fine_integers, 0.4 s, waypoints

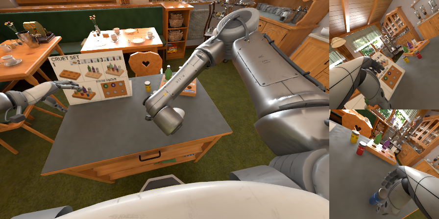R 417 -107 880, 2 -2 -100, 83 -56 3, 53, tips 13 16 134, 25 85 135, 7 86 135, -11 87 132. L 555 361 1004, 35 -24 -90, -75 51 -43, 104, tips 9 10 133, 25 -113 134, 6 -113 135, -11 -113 131. Base. Camera 129 -10 1383, 61 -10 -79, -17 -99 0
41722,-10739,87966,27507,14613,206,5337,1289,1589,13403,2460,8528,13535,652,8565,13548,-1119,8665,13163,55462,36067,100382,-13502,25457,-5690,10370,877,990,13306,2524,-11278,13438,639,-11267,13546,-1149,-11337,13125,0,0,0

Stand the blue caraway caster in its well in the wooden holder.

41692,-10732,86136,27504,14611,226,5410,1188,1578,13396,2458,8541,13536,653,8561,13552,-1124,8720,13160,55394,36071,100424,-13499,25456,-5690,10370,856,1055,13293,2527,-11357,13445,652,-11359,13476,-1145,-11392,13073,-4,1,-1
